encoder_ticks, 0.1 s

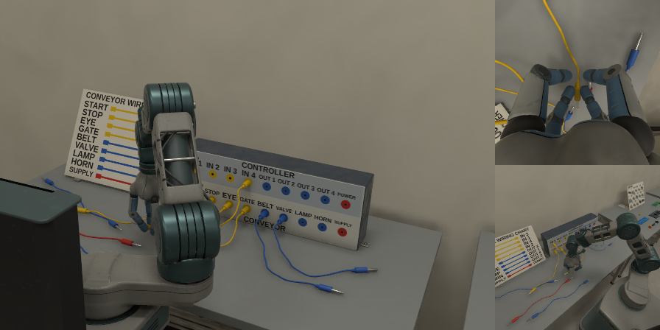R joints 68 -108 35 93 0 52 -90, 453 120 865, 1 0 -100, -64 77 0, 27, tips 0 -26 157, 27 0 157, 0 19 160, -19 0 160. Torso joints 566. Base. Camera -749 -604 1625, 86 33 -38, 37 -93 5
2825,820,2443,3104,2049,2640,1022,27,0,-26,157,27,0,157,0,19,160,-19,0,160,566,0,0,2048

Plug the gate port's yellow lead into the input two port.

2828,821,2441,3107,2049,2639,1017,12,0,-27,158,27,0,157,0,5,153,-5,0,153,566,0,0,2048
